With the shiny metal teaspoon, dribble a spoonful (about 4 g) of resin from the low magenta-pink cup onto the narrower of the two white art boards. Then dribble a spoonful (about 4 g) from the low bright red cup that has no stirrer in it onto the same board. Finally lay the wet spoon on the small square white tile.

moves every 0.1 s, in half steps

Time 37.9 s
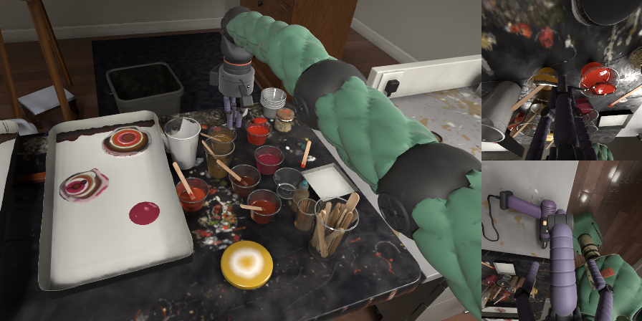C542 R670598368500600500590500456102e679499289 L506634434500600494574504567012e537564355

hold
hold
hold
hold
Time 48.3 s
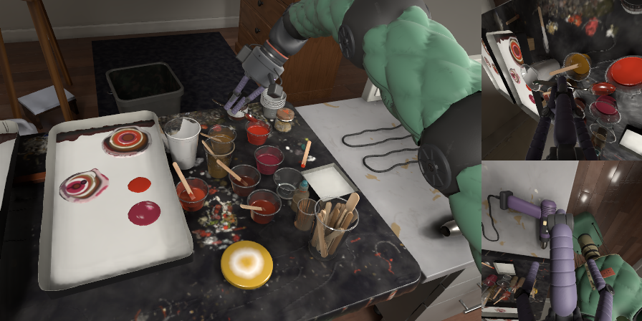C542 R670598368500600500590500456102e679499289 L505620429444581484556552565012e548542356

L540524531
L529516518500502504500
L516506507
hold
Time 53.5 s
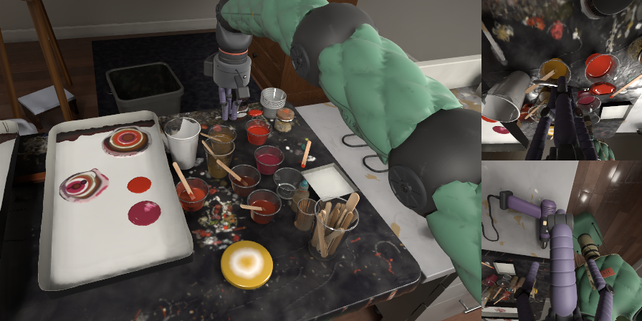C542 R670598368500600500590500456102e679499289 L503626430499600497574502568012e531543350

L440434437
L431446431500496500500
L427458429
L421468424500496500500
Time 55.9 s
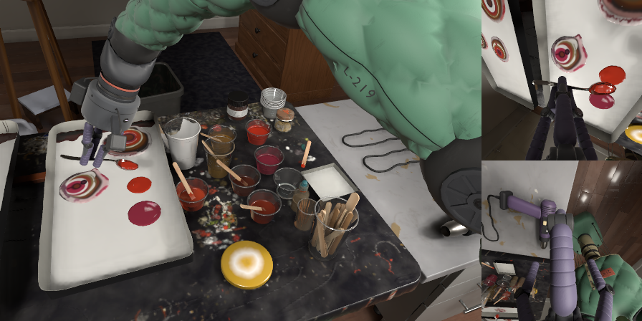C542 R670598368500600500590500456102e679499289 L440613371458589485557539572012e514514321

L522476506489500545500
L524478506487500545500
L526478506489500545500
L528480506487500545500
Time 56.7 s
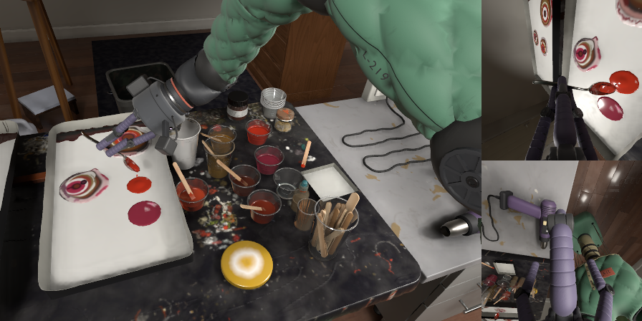C542 R670598368500600500590500456102e679499289 L448607373419553474528572563012e522515329

L512494501495500516500
L506494498
L502494498500500504500
hold
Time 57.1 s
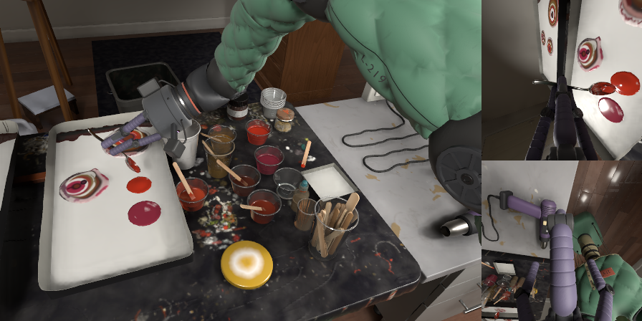C542 R670598368500600500590500456102e679499289 L449607374416547473523576562012e523517331

hold
hold
hold
L502496496
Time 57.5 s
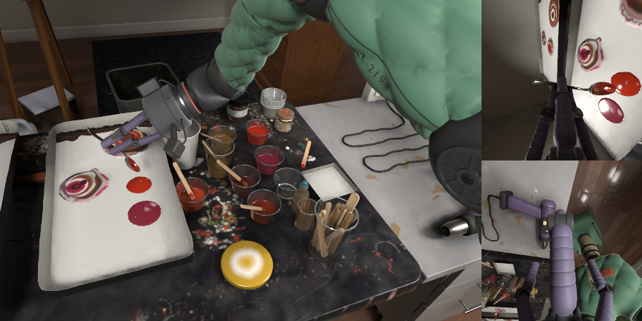C542 R670598368500600500590500456102e679499289 L449607374416547474522575562012e523517331

hold
hold
hold
hold
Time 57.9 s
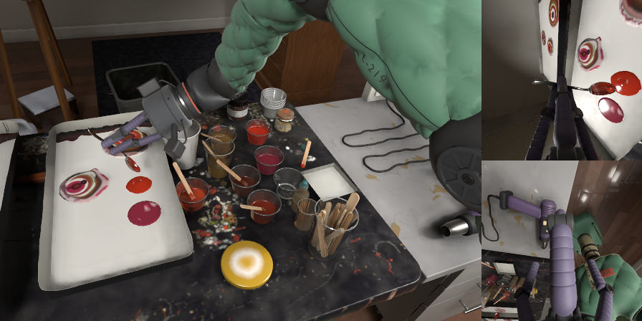C542 R670598368500600500590500456102e679499289 L449607374416547474522575562012e523516331

hold
hold
hold
hold
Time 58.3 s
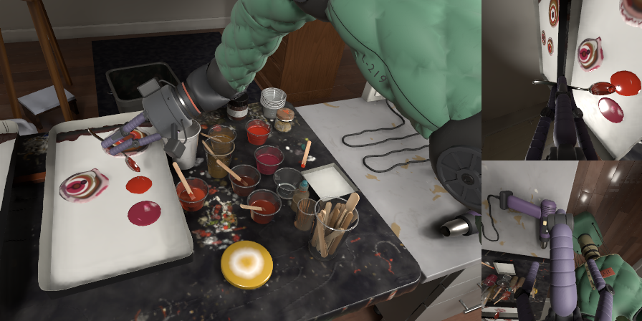C542 R670598368500600500590500456102e679499289 L449607374416547474522575562012e523516331

hold
hold
hold
hold
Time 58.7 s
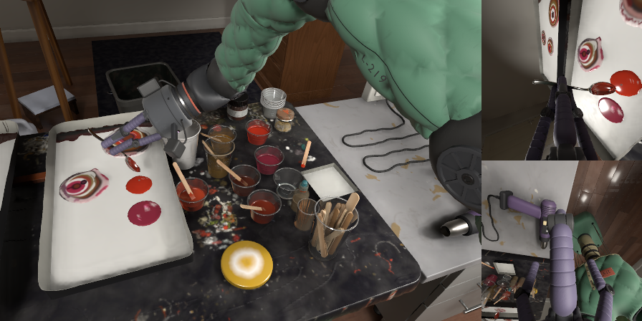C542 R670598368500600500590500456102e679499289 L449607374416547474522575562012e523516331

hold
hold
hold
hold
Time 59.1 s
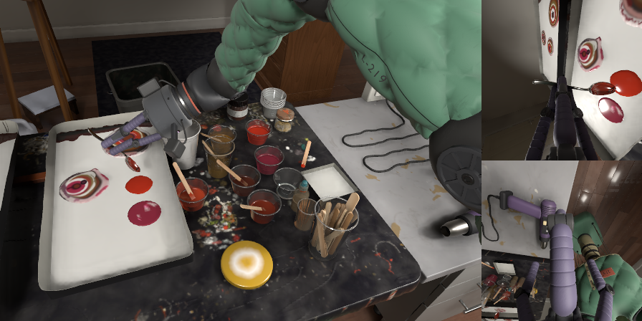C542 R670598368500600500590500456102e679499289 L449607374416547474522575562012e523516331

hold
hold
L498498498500500496500
L494498496503500492500
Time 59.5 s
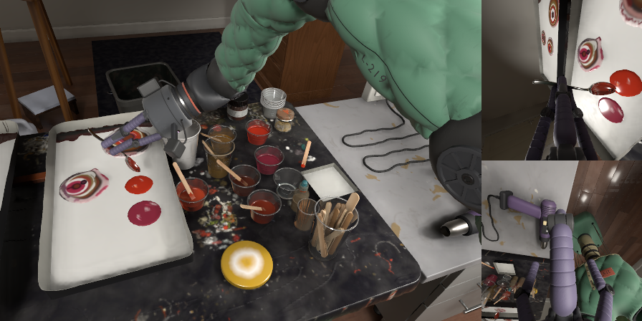C542 R670598368500600500590500456102e679499289 L449607374416547474523575562012e523516331

L490500495505500486500
L486500493506500478500
L480504493508500469500
L477508490511498461500
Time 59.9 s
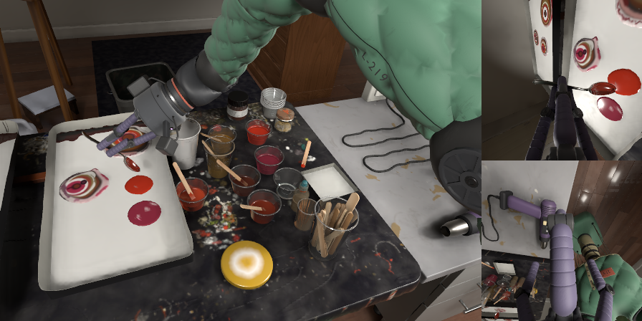C542 R670598368500600500590500456102e679499289 L447608373422557475530571564012e521514328

L473510490513500457500
L475512490513500455500
L482512493513500455500
L492514495513500457500
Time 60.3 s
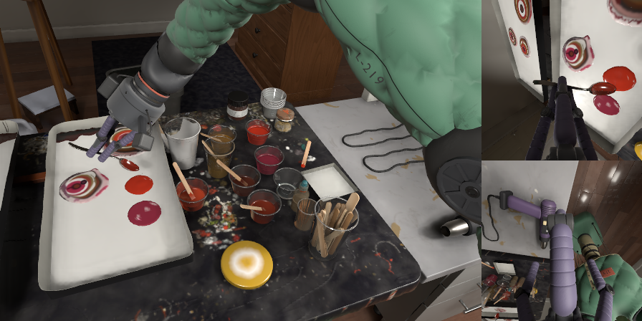C542 R670598368500600500590500456102e679499289 L443610372439576479546556568012e517512324

L514512499513498459500
L536512503513496461500
L564510509513490465500
L587508510512484467500
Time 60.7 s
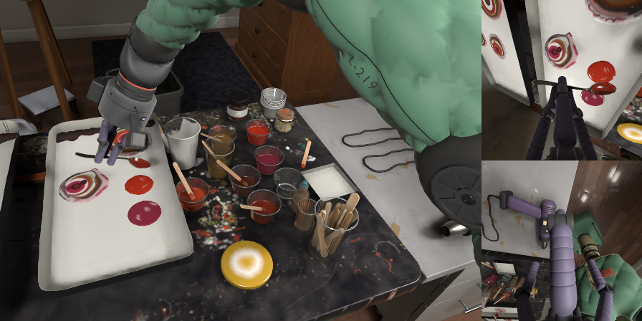C542 R670598368500600500590500456102e679499289 L447613373458590484556539573012e516512322

L607508512512480471500
L620506511512476473500
L624506511510472475500
L628504511510472479500
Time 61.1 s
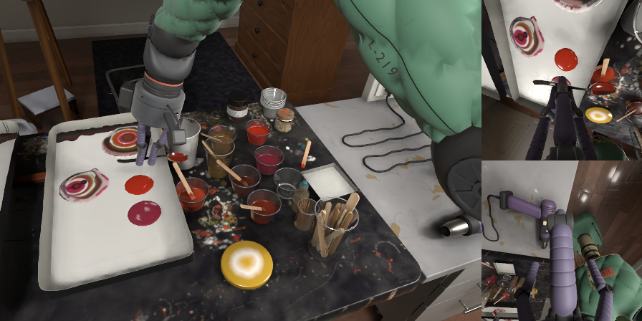C542 R670598368500600500590500456102e679499289 L466615375475596486551525582012e519508321

L630500511507470482500
L632498510507470488500
L630496509503470492500
L630496511502472496500
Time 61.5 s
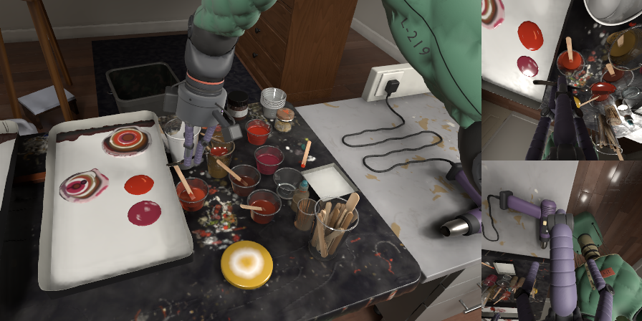C542 R670598368500600500590500456102e679499289 L485615377484598487539518590012e525503321

L629496513500472498500
L629496513500472498500
L629498513500472498500
L629500513500472498500
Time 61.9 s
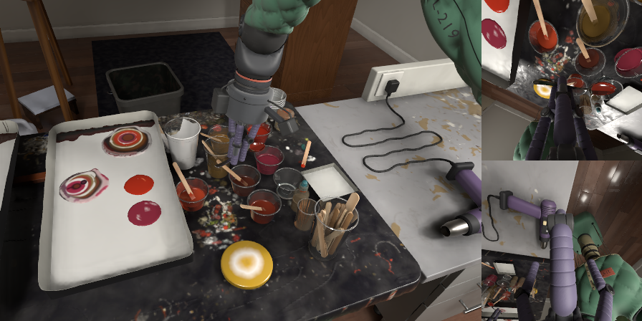C542 R670598368500600500590500456102e679499289 L509615380488598485522518596012e532500322

L627502515500472500500
L627506515500472500500
L625510515500474500500
L623516515500474498500
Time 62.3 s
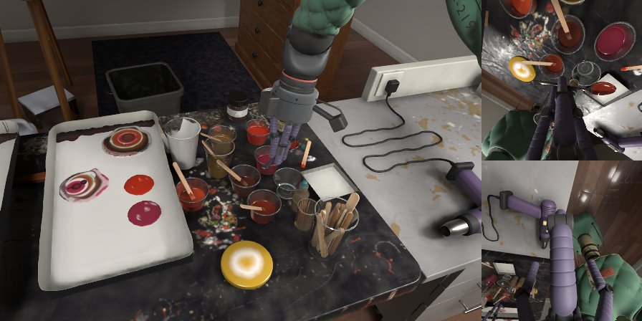C542 R670598368500600500590500456102e679499289 L530617383490598483506518598012e538500326

L619522515500474498500
L613530514500474498500
L605542514500474500500
L593552511502476500500
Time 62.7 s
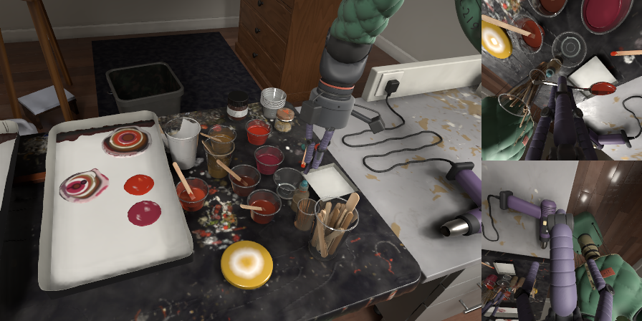C542 R670598368500600500590500456102e679499289 L548621386493598481493518598012e545503332

L576554508502478500500
L558550504502482498500
L538540501500486498500
L522530500
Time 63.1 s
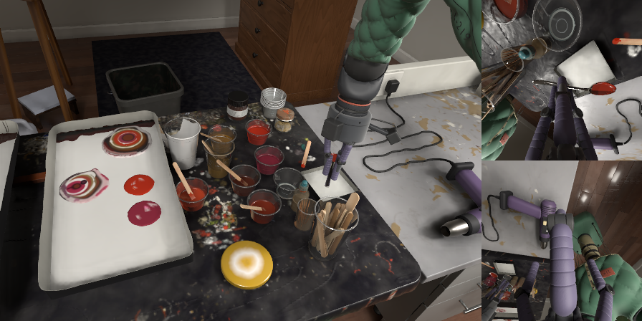C542 R670598368500600500590500456102e679499289 L561631387496598481480518596012e549509338

L512516499502496500500
L504504498502498500500
L502498498
hold
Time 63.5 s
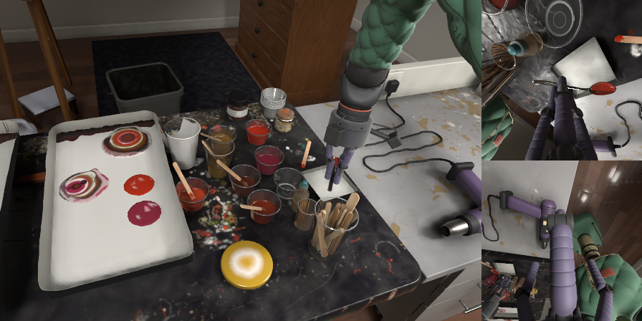C542 R670598368500600500590500456102e679499289 L562634387496598481478517596012e549511339

hold
hold
hold
hold
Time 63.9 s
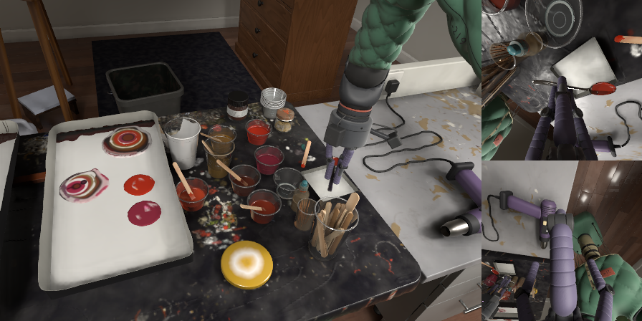C542 R670598368500600500590500456102e679499289 L562634387496598481478518596012e549511339

hold
hold
L500502498
L500510498500502498500
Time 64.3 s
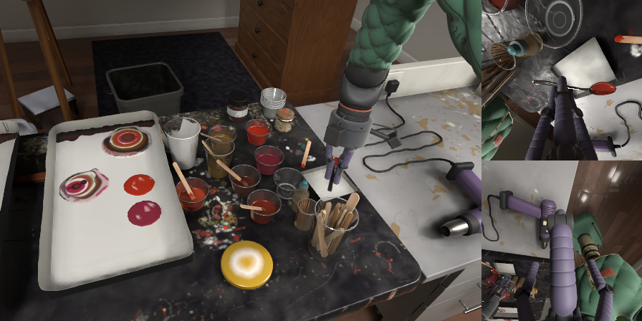C542 R670598368500600500590500456102e679499289 L562634387496598481478517596012e549511339

L498524498500504498500
L498532498500506498500
L498534498500506498500
L498532498
